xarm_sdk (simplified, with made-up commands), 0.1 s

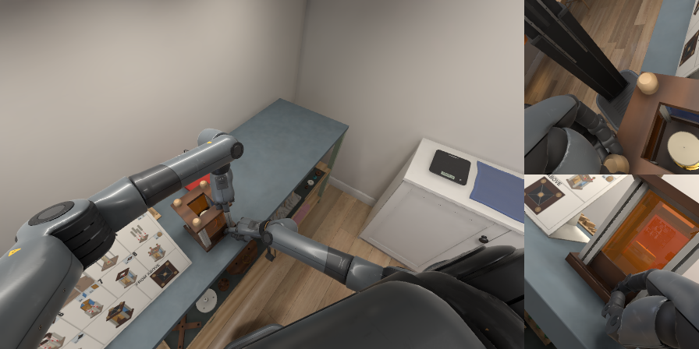R 486 -73 5, 22 25 -94, 64 69 34, 0, tips 35 77 94, 29 110 120, 6 40 65, -13 37 60. L 545 -40 201, 30 -5 -95, 95 -11 31, 18, tips 17 -29 123, 25 -62 125, 6 -64 124, -13 -42 57. Base. Camera 120 -26 801, 61 -23 -76, -35 -94 0
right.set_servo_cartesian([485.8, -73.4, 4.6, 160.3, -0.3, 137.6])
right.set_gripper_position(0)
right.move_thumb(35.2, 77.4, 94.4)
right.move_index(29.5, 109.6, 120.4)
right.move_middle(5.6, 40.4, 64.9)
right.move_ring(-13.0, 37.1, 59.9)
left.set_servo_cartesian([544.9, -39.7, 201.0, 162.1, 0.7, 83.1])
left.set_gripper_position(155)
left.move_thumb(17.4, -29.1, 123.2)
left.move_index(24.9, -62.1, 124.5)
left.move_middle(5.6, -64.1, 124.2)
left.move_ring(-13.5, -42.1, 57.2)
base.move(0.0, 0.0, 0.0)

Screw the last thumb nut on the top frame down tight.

right.set_servo_cartesian([484.9, -76.5, -4.0, 162.0, -0.2, 137.7])
right.move_thumb(35.2, 77.3, 94.4)
right.move_index(29.5, 98.2, 123.8)
right.move_middle(5.6, 40.4, 64.8)
right.move_ring(-12.7, 37.1, 59.8)
left.set_servo_cartesian([548.7, -41.3, 198.9, 162.1, 0.2, 54.6])
left.set_gripper_position(23)
left.move_thumb(17.4, -38.7, 120.5)
left.move_index(24.0, -56.4, 122.9)
left.move_middle(5.6, -60.1, 122.7)
left.move_ring(-13.4, -42.8, 56.5)
